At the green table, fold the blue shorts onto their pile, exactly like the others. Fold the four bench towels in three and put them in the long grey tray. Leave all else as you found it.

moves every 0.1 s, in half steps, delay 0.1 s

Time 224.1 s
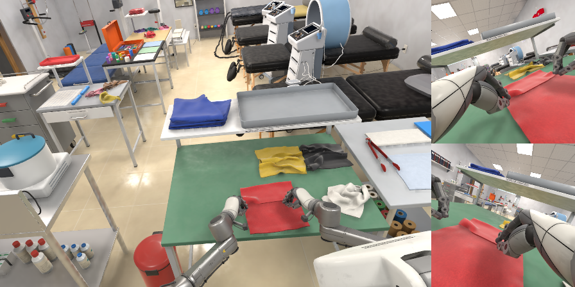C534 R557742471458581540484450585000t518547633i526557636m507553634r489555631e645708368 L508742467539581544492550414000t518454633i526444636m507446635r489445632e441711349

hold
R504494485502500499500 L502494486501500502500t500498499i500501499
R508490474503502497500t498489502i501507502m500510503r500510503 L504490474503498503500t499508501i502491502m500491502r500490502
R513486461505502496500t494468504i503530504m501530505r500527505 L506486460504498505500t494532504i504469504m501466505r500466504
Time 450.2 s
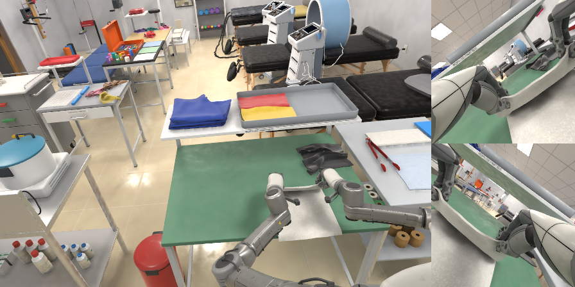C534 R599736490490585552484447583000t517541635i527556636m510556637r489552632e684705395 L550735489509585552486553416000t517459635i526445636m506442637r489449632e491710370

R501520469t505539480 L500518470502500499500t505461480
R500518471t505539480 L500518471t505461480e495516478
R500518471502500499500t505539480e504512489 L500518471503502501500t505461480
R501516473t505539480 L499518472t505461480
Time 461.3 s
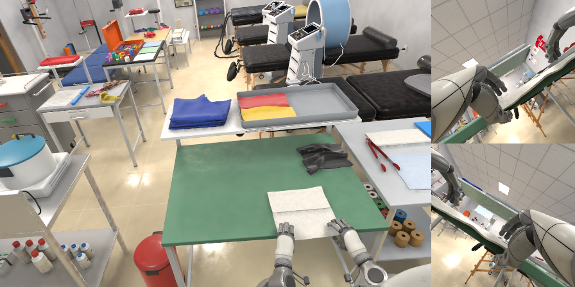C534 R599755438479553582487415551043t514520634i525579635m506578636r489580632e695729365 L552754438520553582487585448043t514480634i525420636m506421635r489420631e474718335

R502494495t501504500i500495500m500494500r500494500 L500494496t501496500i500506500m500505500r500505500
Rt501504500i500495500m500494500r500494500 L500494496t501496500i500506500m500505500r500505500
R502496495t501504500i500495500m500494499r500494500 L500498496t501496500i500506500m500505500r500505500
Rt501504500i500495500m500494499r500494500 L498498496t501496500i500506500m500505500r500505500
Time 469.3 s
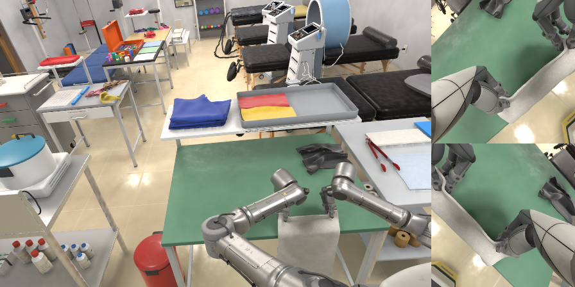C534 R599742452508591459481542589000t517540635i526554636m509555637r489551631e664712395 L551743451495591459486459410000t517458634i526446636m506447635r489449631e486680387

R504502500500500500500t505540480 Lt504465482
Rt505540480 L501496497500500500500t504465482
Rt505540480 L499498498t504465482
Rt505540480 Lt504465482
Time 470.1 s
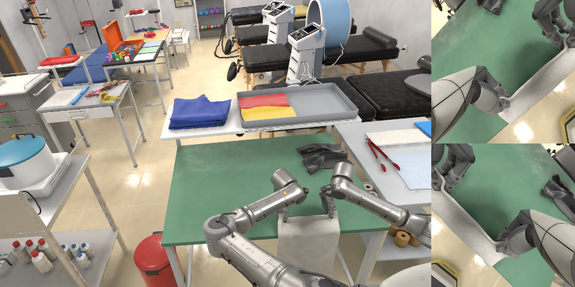C534 R599743452508591459481542589000t517540635i526554636m509555637r489551631e664711395 L550743451494591458487458410000t517458634i526446636m506447635r489449631e486680387

R502480510514502502500t505540480 L499476512514500498500t504465482
R502472514519502503500t505540480 L497470517519502498500t504465482
R504470518520502504500t505540480 L498468521521502497500t504465482
R503470521520500504500t505540480 L499470522521502497500t504465482
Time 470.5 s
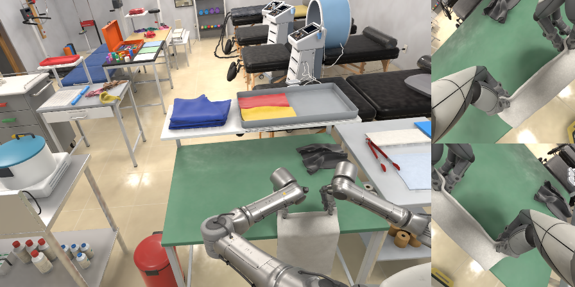C534 R598738455506595469482532593000t517541635i526554636m509556637r489551631e666711395 L550738455495595468485468406000t517458634i526446636m506447635r489449631e483679385

R502472525521500504500t505540480 L498470525521500497500t504465482e491494495
R501472526521502504500t505540480 L497470528521500497500t504465482e491494495
R501474528520502504500t505540480 L498472529521502497500t504465482e497500497
R503476531520500504500t505540480 L499474531521502497500t504465482e499502498
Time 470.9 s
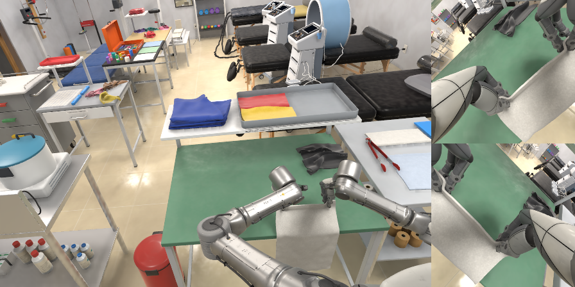C534 R598733461503598483482518597000t517541635i526554636m509556637r489551631e667710395 L550733461497598483484482403000t517458634i526446636m506447635r489449631e481678384

R503476536521500504500t505540480 L498476536521500497500t504465482m499511494
R503476540521500504500t505540480 L498476540521500497500t504465482
R502476545521500504500t505540480 L497476543520500496500t504465482
R503478547521500504500t505540480 L499476547522500495500t504465482
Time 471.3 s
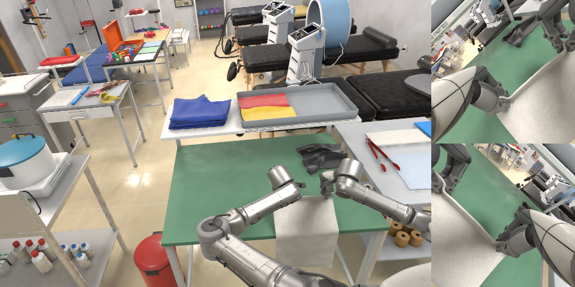C534 R598728470501600497481503598000t517541635i525554636m509556637r489551631e668708397 L549728470499600497484497401000t517458634i526446636m503448635r489450631e481678384

R503480547521500504500t505540480e504488509 L500478548523500497500t504465482
R504482549520500504500t505540480e504488509 L500480548521500497500t504465482
R502486549520500504500t505540480e501490506 L500484548521500497500t504465482
R504488549521500504500t505540480e500494504 L499486547521500497500t504465482
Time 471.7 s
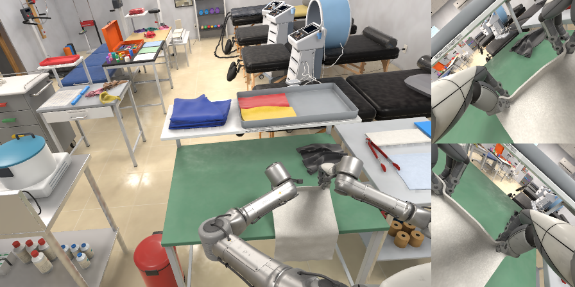C534 R598724481498599511481489598000t517541635i525554636m509556637r489551631e669706398 L549724481502599511484511402000t517458634i526446636m503448635r489450630e484680385

R503492547521500504500t505540480e497496503 L501490546521500497500t504465482
R503494547520500504500t505540480 L501492546521500497500t504465482
R503494547518500505500t505540480 L499494547518500496500t504465482
R503494547517500503500t505540480 L501494546518500496500t504465482
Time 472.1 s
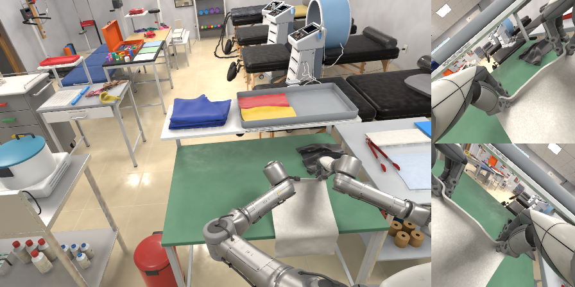C534 R597723492495597524481476595000t517541635i525554636m509556637r489551631e668705399 L549722492504597524484524404000t517458634i526446636m503448635r489450630e487684386

R504496544519502503500t505540480 L500494544519500498500t504465482
R503498540520502504500t505540480 L500496539519500498500t504465482
R503500536517500503500t505540480 L499498538516500497500t504465482
R502500534512500503500t505540480 L500500535514500496500t504465482
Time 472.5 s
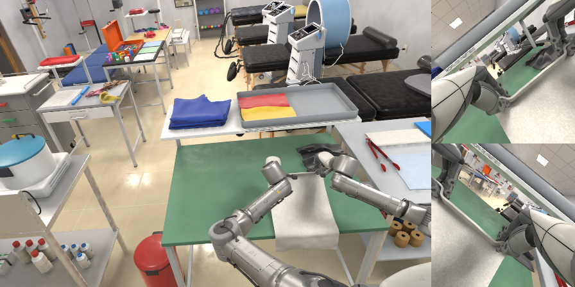C534 R597722502493593535483464592000t517541635i525554636m509556637r489551631e666705400 L549722502506593535484535408000t517457634i526446636m503448635r489450630e492688387

R501500532510500502500t505540480 L501500532512498497500t504465482e527510512
R502502530510500502500t505540480 L502500530511498500500t504465482e527508512
R503502527510500502500t505540480 L500500529511500500500t504465482
R502504525510500502500t505540480 L500502524510500498500t504465482
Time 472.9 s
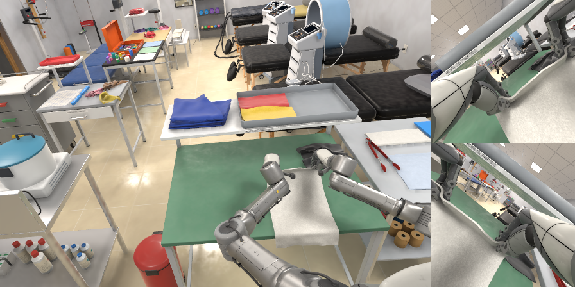C534 R597722509492591541483458589000t517541635i525554636m509556637r489551631e663704400 L549722509507591542485542411000t517457634i526446636m502448635r489450630e496689389

R502504519509500500500t505540480 L501502517508500499500t504465482
R503502512507500501500t505540480 L500502511t504465482
R502500505t505540480 L500500504504500500500t504465482
Rt505540480 Lt504465482
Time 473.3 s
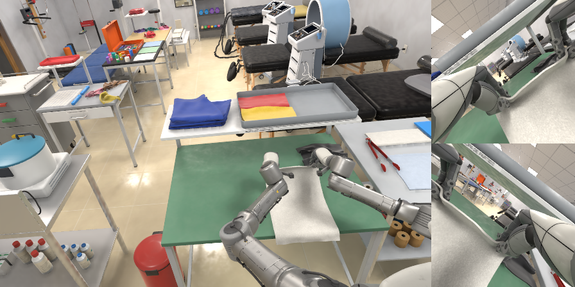C534 R597723514491588546484453587000t517541635i525554636m509556637r489551631e662704400 L549723513508589546486546413000t517457634i526446636m502448635r489450630e499691390

Rt505540480 Lt504465482
R503498497t505540480 L501498497500500500500t504465482
Rt505540480 Lt504465482
Rt505540480 Lt504465482
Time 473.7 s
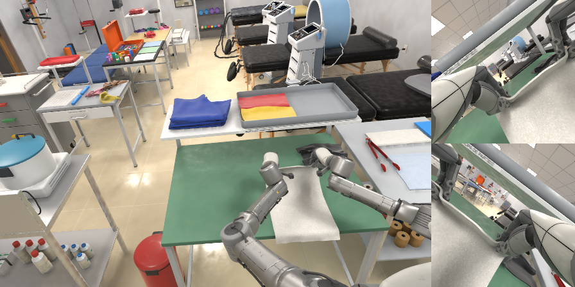C534 R597723514491588546484453587000t517541635i525554636m509556637r489551631e662704400 L549723513508588546485547413000t517457634i526446636m502448635r489450630e499692390

Rt505540480 L501496497t504465482
Rt505540480 Lt504465482
R504496498t505540480 L501494497t504465482
Rt505540480 Lt504465482
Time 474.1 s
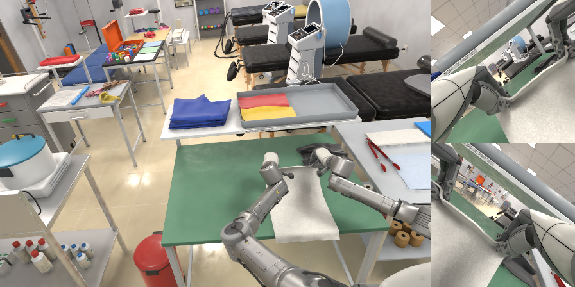C534 R597723514491588546484453587000t517541635i525554636m509556637r489551631e662704400 L549723513508588546486547413000t517457634i526446636m502448635r489450630e499692390

Rt505540480 Lt504465482
Rt505540480 L501498497t504465482
Rt505540480 Lt504465482
Rt505540480 Lt504465482
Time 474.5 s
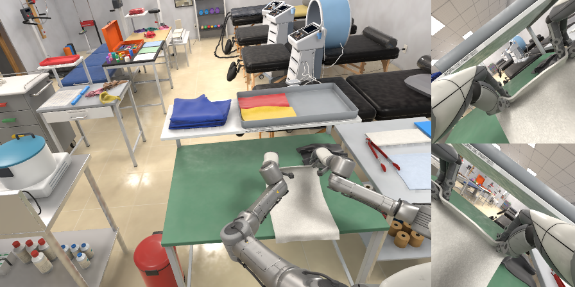C534 R598723514491588546484453587000t517541635i525554636m509556637r489551631e662704400 L549723513508588546485547413000t517457634i526446636m502448635r489450630e499692390

Rt505540480 Lt504465482
Rt505540480 Lt504465482
R500498500t505540480 L500498500t504465482
R499498503t505540480 L500498504t504465482
R499498507t505540480 L499498507t504465482
R500498509t505540480 L497498508t504465482
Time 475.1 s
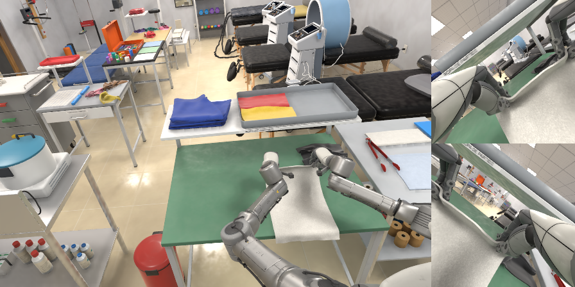C534 R597723515491588546484453587000t517541635i525554636m509556637r489551631e661703401 L549723514508588546486547413000t517457634i526446636m502448635r489450630e500691390

R498498510t505540480 L498496510t504465482
R498498510t505540480 L498496510t504465482
R499498507t505540480 L499498507t504465482
Rt505540480 L499498503t504465482
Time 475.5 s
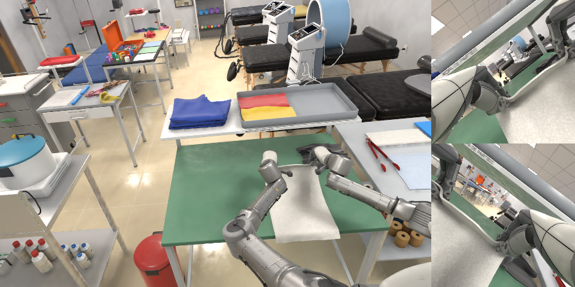C534 R597724517491588546484453587000t517541635i525554636m509556637r489551631e659702402 L548723517508588546485547413000t517457634i526446636m502448635r489450630e502690392

R500496500t505540480 Lt504465482
Rt505540480 L499496498t504465482
Rt505540480 Lt504465482
Rt505540480 L501498497t504465482
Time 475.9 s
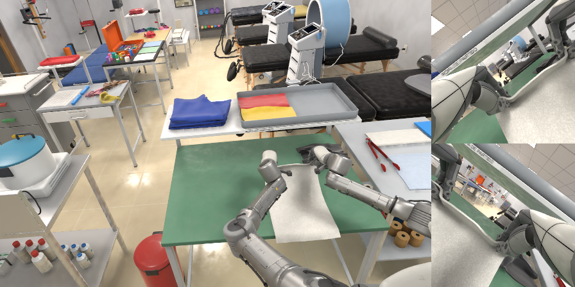C534 R596723518491588546484453587000t517541635i525554636m509556637r489551631e658701402 L548723517508588546485547413000t517457634i526446636m502448635r489450630e502690392

Rt505540480 Lt504465482
Rt505540480 Lt504465482
Rt505540480 L501498497t504465482
Rt505540480 L501500497t504465482
Rt505540480 Lt504465482
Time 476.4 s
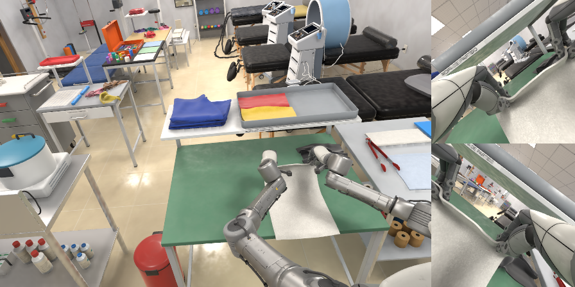C534 R596723518491588546484453587000t517541635i525554636m509556637r489551631e658701402 L548723517508588546486547413000t517457634i526446636m502448635r489450630e502690392

Rt505540480 Lt504465482
Rt505540480 Lt504465482
Rt505540480 Lt504465482
R503498492t505540480 L500498491t504465482
R502500484t505540480 L502500484t504465482
R501502473503500501500t505540480 L501502473502500499500t504465482
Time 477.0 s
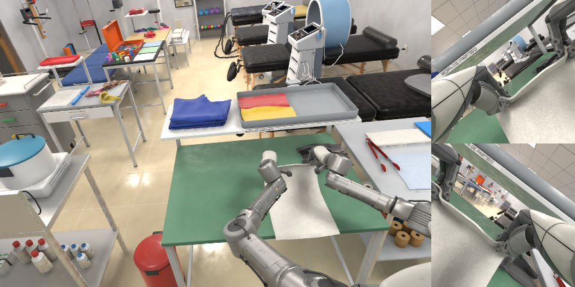C534 R597724517491588546484453587000t517541635i525554636m509556637r489551631e659702401 L548723516508588546486547413000t517457634i526446636m502448635r489450630e501691391

R500506465504498500500t505540480e518520487 L500504465504500500500t504465482
R500510461t505540480 L499508459t504465482
R500510461503500501500t505540480 L499510459504498498500t504465482
R501512462503500501500t505540480 L500512461t504466482
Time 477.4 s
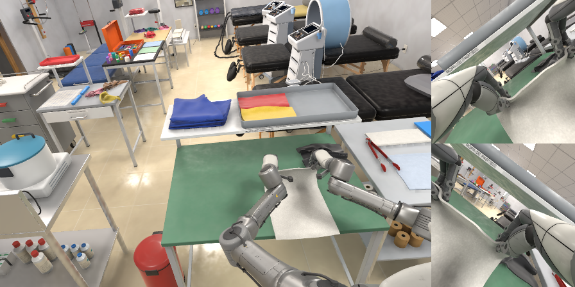C534 R596725510491587548483451586000t517541635i525554636m509556637r489551631e663708398 L548725509508587548486549414000t517457634i526446636m502448635r489450630e496697385

R503514462t505540480 L500516461502500499500t504466482
R501516462503498501500t505540480 L501516462503500501500t504466482
R500518461503500501500t505540480 L500518461503500501500t504466483
R500520461503500501500t505540480 L499520463502500499500t504466483e489522474
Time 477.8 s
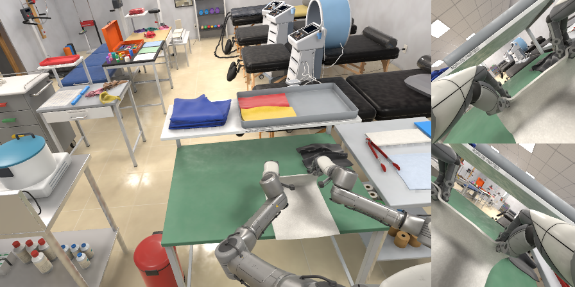C534 R596729502490586550483449585000t517541635i525554636m509556637r489551631e666714392 L548728501508586550487551415000t517457634i526446636m502448635r489450630e493703379

R499520463t505540480 L499522463504500498500t504466482e489522474
R500522465502500499500t505540480 L499522463t504466482e492524473
R500522465503500501500t505540480 L500522465t504466482
R501520467503500501500t505540480 L501520467502500499500t504466483
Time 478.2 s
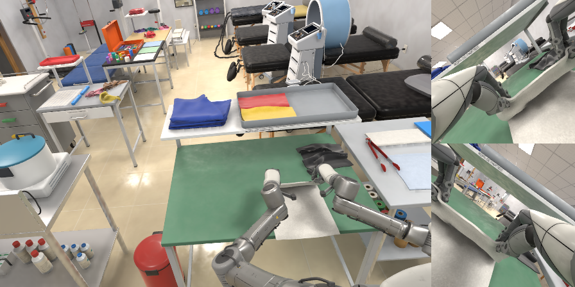C534 R596733495490585551484448584000t517541635i525554636m509556637r489551631e668720387 L547733494508585552487552416000t517457634i526446636m502448635r489450630e491708372

R501520469t505540480 L501520469t504466483
R501520469502500499500t505540480e509516481 L500518470503500501500t504466483
R502518471503500501500t505540480 L500518471503500501500t504466482
R503518472503500501500t505540480 L500518471t504466482
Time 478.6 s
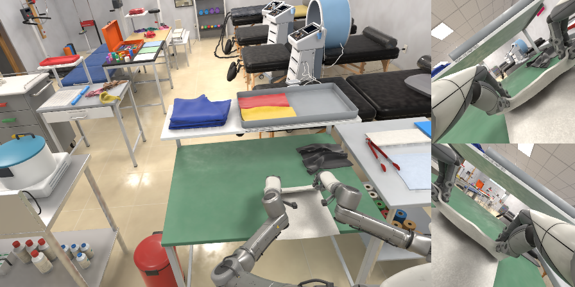C534 R595738488490584553484446583000t517541635i525554636m509556637r489551631e670724382 L547738488508584553487554417000t517457634i526446636m502448635r489450630e490713366

R501518473t505540480 L501518473502500499500t504466483
R500520471t505540480 L499518472502500499500t504466483
R501518473502500499500t505540480 L501518473t504466483
R502518475503500501500t505540480 L502516475502500499500t504466482
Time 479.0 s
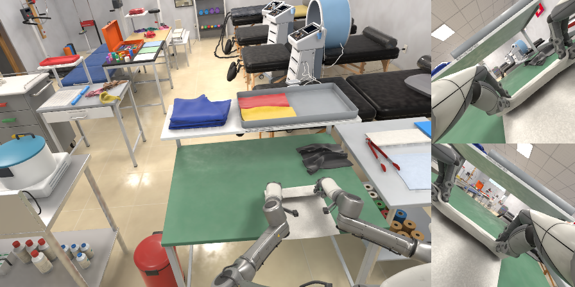C534 R595742483489584553484446582000t517541635i525554636m509556637r489551631e670728377 L547742482508584554487555417000t517457634i526446636m502448635r489450630e490717361

R501516478t505540480 L500518476t504466482
R502514479t505540480 L500514480503502501500t504466483
R502510484502500499500t505540480 L502512484t504466483
R502506490t505540480 L502506490502500499500t504466483
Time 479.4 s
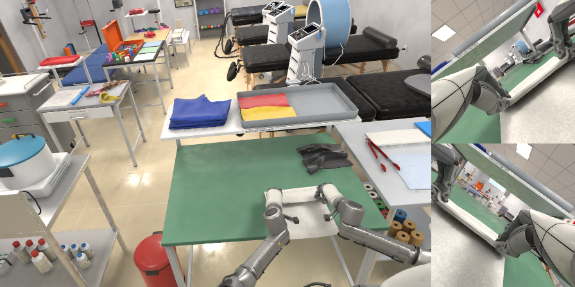C534 R595746479489583554484445582000t517541635i525554636m509556637r489551631e671731373 L547746478509583555487556418000t517457634i526446636m502448635r489450630e490721356

Rt505540480 Lt504466483
Rt505540480 Lt504466482
Rt505540480 Lt504466482
Rt505540480 Lt504466483
Rt505540480 Lt504466483
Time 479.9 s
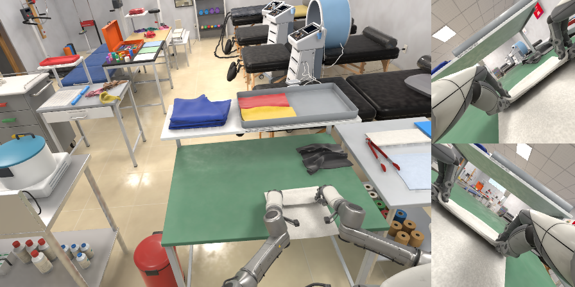C534 R595746478489583555484444581000t517541635i525554636m509556637r489551631e671731373 L547746477509583555487556418000t517457634i526446636m502448635r489450630e490721356

Rt505540480 Lt504466483
Rt505540480 L500496500t504466483
Rt505540480 Lt504466482
Rt505540480 Lt504466482
Rt505540480 Lt504466483
Rt505540480 Lt504466483
Rt505539481i494479490m496485492r500501500 Lt504467483i493521489m503509495r500498501
Rt503525489i497491496m497495495r500507501 Lt502479491i496510495m503501498r500491502
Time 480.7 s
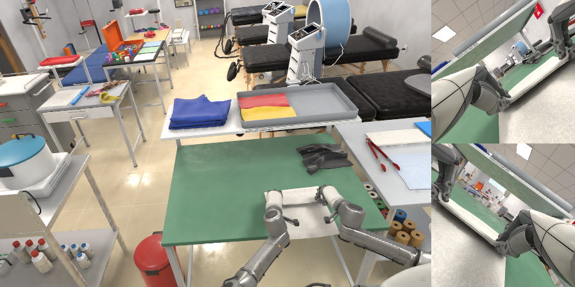C534 R595746478489583555484444581000t517541635i525554636m509556637r489551631e671731373 L547746477509583555487556418000t517457634i526446636m503448635r489450631e490721356

R503498497t499501497i500509500m498510499r500519502 L501498497t499503498i499492499m503487500r500481502
Rt498485499i500521500m499518499r500519500 Lt497518501i499482500m501480501r500478500
R501498497t497481500i500520500m499516499r500512499 Lt496521501i499480499m501483499r500486499
Ri499515499m499512499r500509499 L501496497i499485500m501487500r500491499
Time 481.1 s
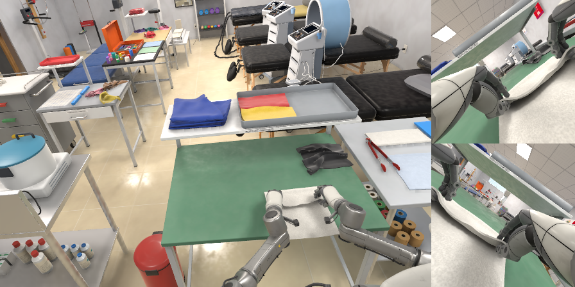C534 R596746478489583555484444581026t515530634i525572636m507572636r489571632e671731372 L547746477509583555487556418025t515470634i525429636m506429635r489427632e490721356

Rt499494500i499505499m500505500 Lt499505500i500494500m500494500
Rt500499500r500504500 Lr500497500
Ri500499500 Li500501500
Rt500501500
hold
R501496497
R502496495 L502496495
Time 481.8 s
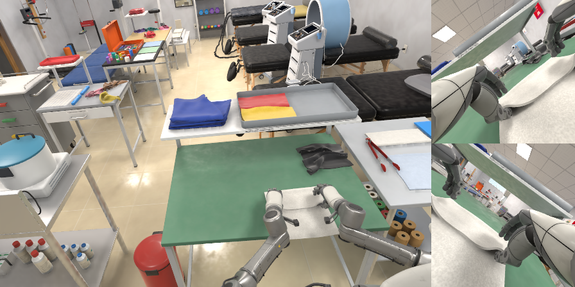C534 R595746478489583555484444581036t514525634i525576635m507577636r489577632e671731372 L547746477509583555487556418036t514476634i525423635m506423635r489423631e490721356

hold
R502498495
R500496496 L500498496
R500496496 L502496495
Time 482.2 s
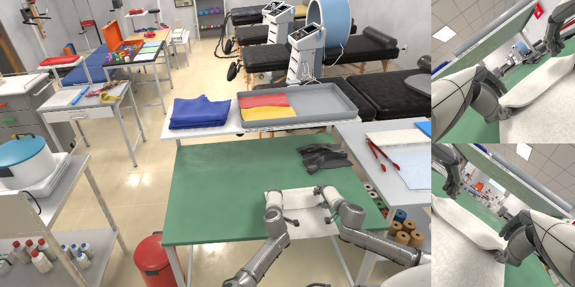C534 R596746477489583555484444581036t514525634i525576635m507577636r489577632e671731372 L547746477509583555487556418036t514476634i525423635m506423635r489423631e490721355

R500496496 L502496495
R502498495 L500496496
R502498495 L500498496
R500496496 L500496496
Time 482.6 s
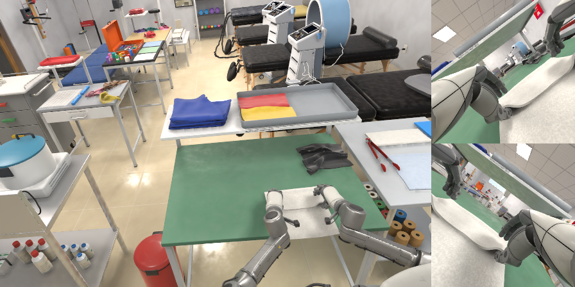C534 R596746476490583555484444581036t514525634i525576635m507577636r489577632e671732372 L547746476509583555487556418036t514476634i525423635m506423635r489423631e489721355

R500496496
hold
L503498497
hold
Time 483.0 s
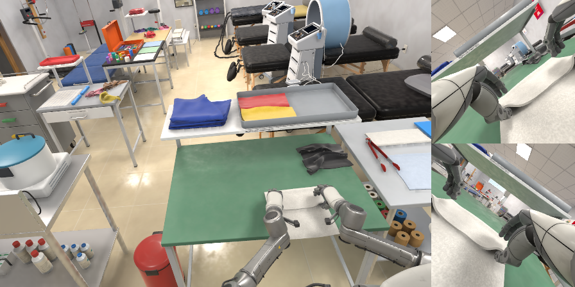C534 R595746476489583555484444581036t514525634i525576635m507577636r489577632e671732371 L547745475509583555487556418036t514476634i525423635m506423635r489423631e489721354

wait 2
R502496495 L502496495
R502496490e507498501 L500494491
R502494484 L500494485
R503494481501500502500 L502494479e492498492
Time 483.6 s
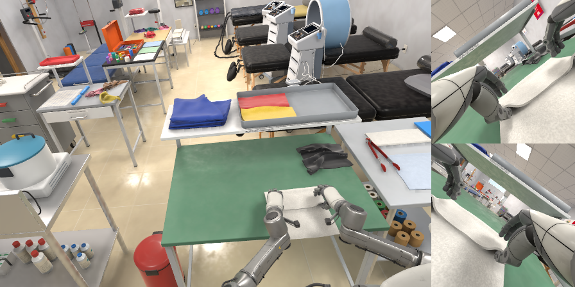C534 R596745475489583555484444581036t514525634i525576635m507577636r489577632e672732371 L547745474509583555487556418036t514476634i525423635m506423635r489423631e488721353

R502494479 L502494479503500501500e491498491
R502494479502500499500 L502492479e493502490
R499492478502500499500 L502492479
R500492480 L503492481
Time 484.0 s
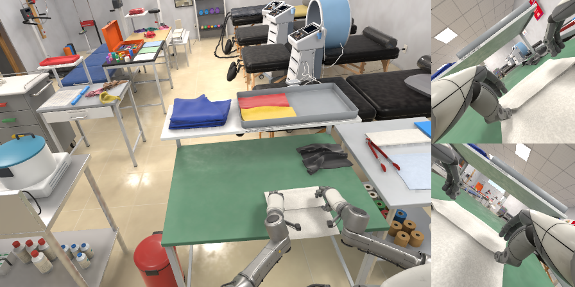C534 R596744471489582556484443581036t514525634i525576635m507577636r489577632e674733369 L547744470509582556487557419036t514476634i525423635m506423635r489423631e486722351

R502494484 L502494484
R501496488 L501496488502500499500
R501498493 L501498493
hold
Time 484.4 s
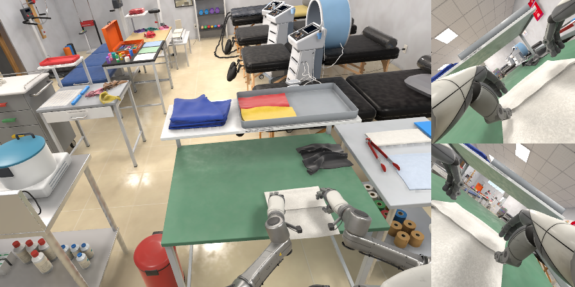C534 R595743468489582556484443581036t514525634i525576635m507577636r489577632e674734367 L547743467509582557487558419036t514476634i525423635m506423635r489423631e486722349

hold
hold
Le480472520
R501498497503500501500 Le463448534
Le458436538
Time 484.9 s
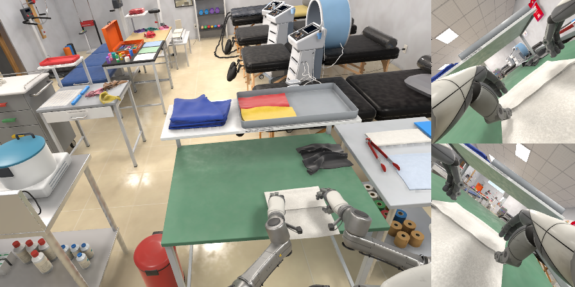C534 R596743468489582556484443581036t514525634i525576635m507577636r489577632e674734367 L547743467509582557487558419036t514476634i525423635m506423635r489423631e482717352

R502498499500500500500 Le463436540
Le469432542
Le480448533
hold
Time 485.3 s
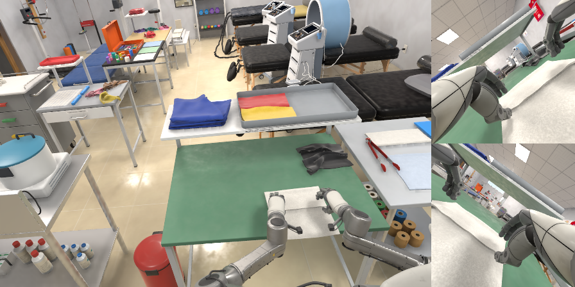C534 R596743468489582556484443581036t514525634i525576635m507577636r489577632e674734367 L547743467509581557487558420036t514476634i525423635m506423635r489423631e475705359

hold
hold
R501498497e510492513
Re529474535
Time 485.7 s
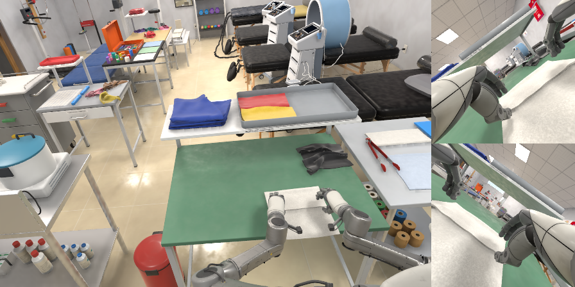C534 R595743468489582556484443581036t514525634i525576635m507577636r489577632e675733368 L547743467509582557487558419036t514476634i525423635m506423635r489423631e475704359

Re543456553
Re544444559
Re540440561
Re531444554
